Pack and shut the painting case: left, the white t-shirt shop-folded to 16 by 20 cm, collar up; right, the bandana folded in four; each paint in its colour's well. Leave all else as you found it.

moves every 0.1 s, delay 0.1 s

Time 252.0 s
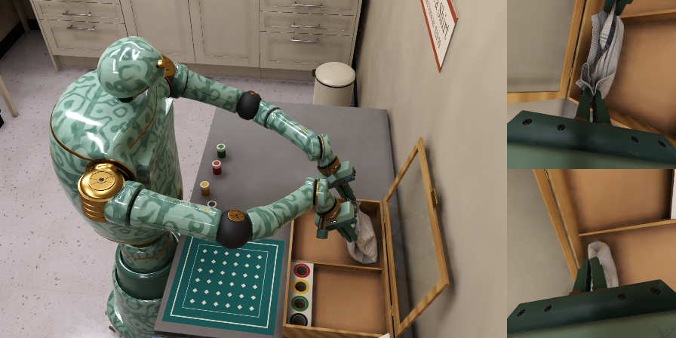C547 R571794451555583488418556511005e486729413 L575794484551580470418556510007e496749553

R478519503501500510500 L478519503502500510500
R479519503501500510500 L480519503503500509500
R480519502501500509500 L481518502503500509500
R483516502501500508500 L483516502503499508500
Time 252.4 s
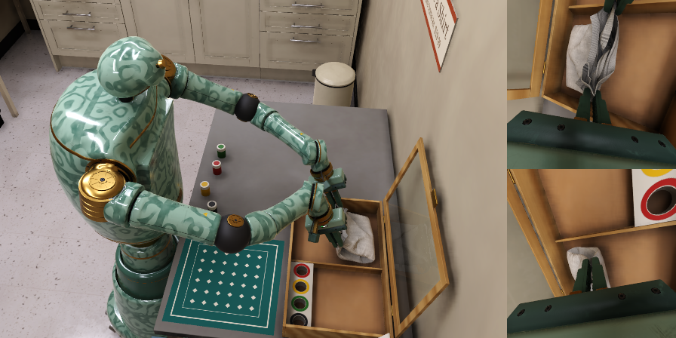C547 R562802453543590489411544511005e485733412 L565803485540588472411544512007e494752554

R485514502501500508500 L485513502502499507500
R486512502501500507500 L486512501502500507500
R487510502501500506500 L488511501501500506500
R489508501501500505500 L489508501501500505500
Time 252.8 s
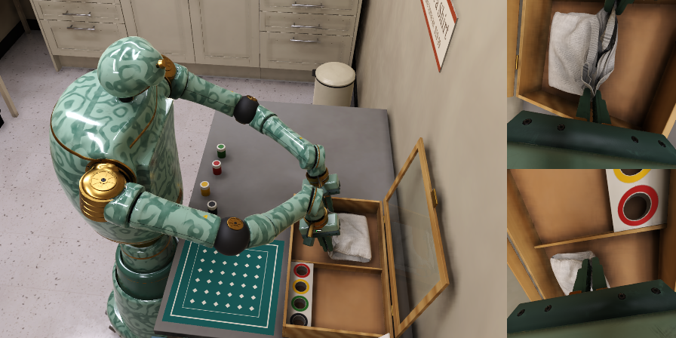C547 R555808453533594491407534512005e484736412 L559809486530592475407534512007e493754553

R491506501500500504500 L491506502501500505500
R493504501500500503500 L493505501
R495503501500500503500 L495504501500500502500
R497502500
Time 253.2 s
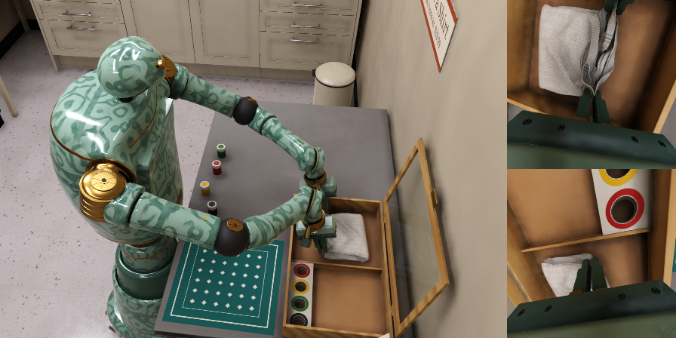C547 R552811454527596491405528512005e484737412 L556812487525594476405528512007e493755553

L499500500
hold
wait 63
R498502500 L497502501
R496504501 L495505501
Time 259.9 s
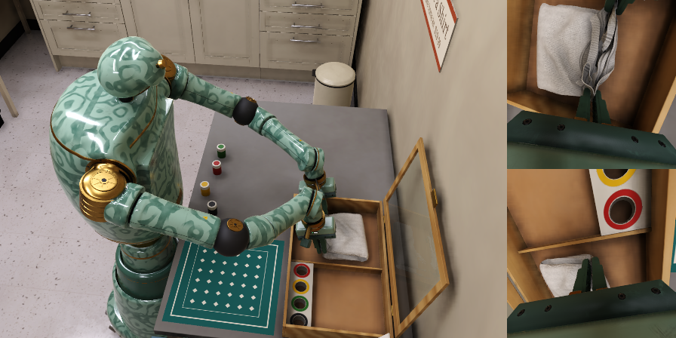C547 R552812454526596491405527512005e484737413 L556812487524594476405528512007e492755553

R495506501501501500500 L495506501500500501500
R495506501501501501508 L495506501500500502507
R495504500500500501500e500499500 L495504501e500499502
R495502501500499501521 L494502501500500501521
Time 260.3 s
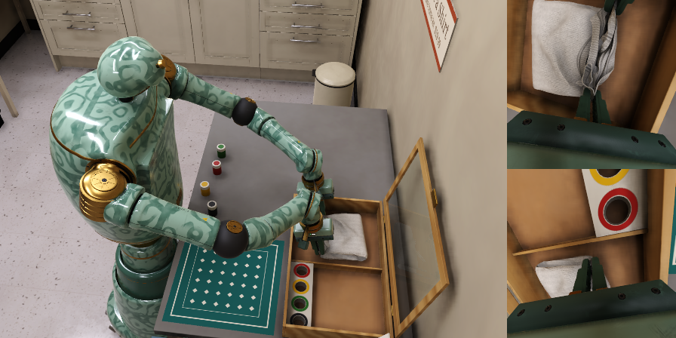C547 R550814454526596492404527513007e484739412 L554814487523594476404527512007e492756553

R493499501500500501500 L493499501500500501500
R490498501500500502504 L491498501501500502525
R489495501500500502500 L489495502501499503500
R488492502500500502500 L488492501500500503500
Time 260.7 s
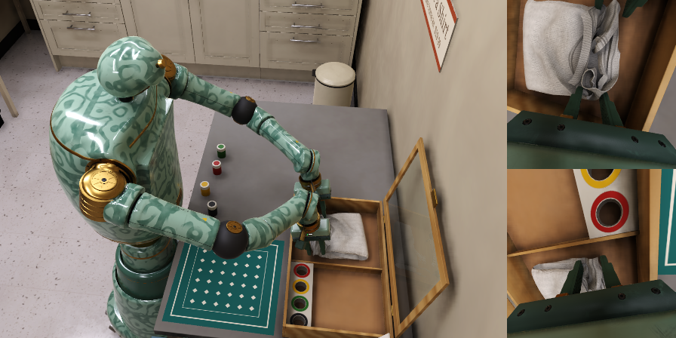C547 R547814454524597492404525512032e483738411 L551815487521595477404525512032e491756555

R488489502500500502500 L488490501500500502500
R488487501501500503500 L489487502500500502500
R490483501 L490483501
R493479501 L493479501
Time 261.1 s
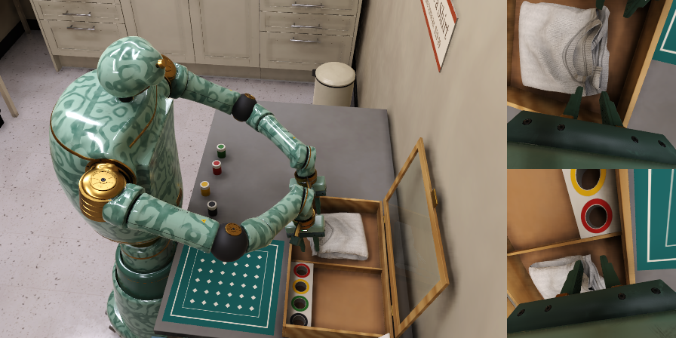C547 R542810455521597492403522512032e483735407 L546810488518596477403521512032e491755559

R494473500501500498500 L495473502499500499500
R494469497503499496500 L496468504498501497500
R493466495505498495500 L494466506497501496500
R491467494506498495500 L494466508497501496500
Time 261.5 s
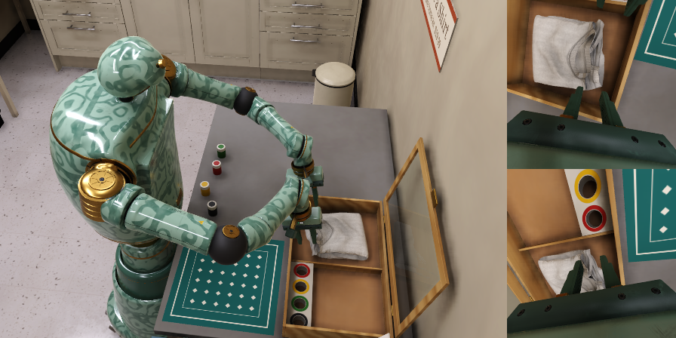C547 R539799455524597495404524512032e483729401 L543799489520595475404523512032e493752564

R491471493505499495500 L494470509498500496500
R492476492504499496500 L494476509498500496500
R494484494503499497500 L496484507498501497500
R496490497502499497500 L498490504499501498500
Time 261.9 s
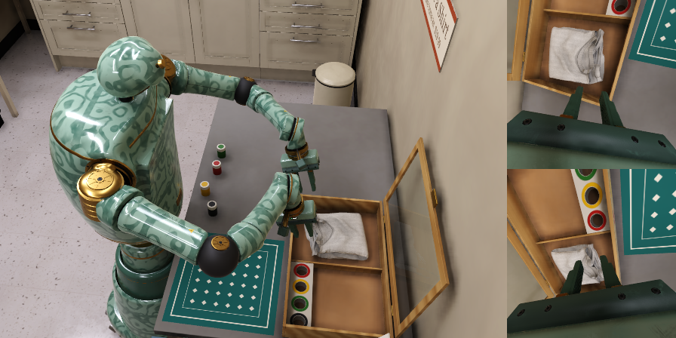C547 R536786452531595503406531512032e478723390 L541786493526592471405530512032e492748572

R498495499 L499495502500500499500
hold
hold
hold
hold
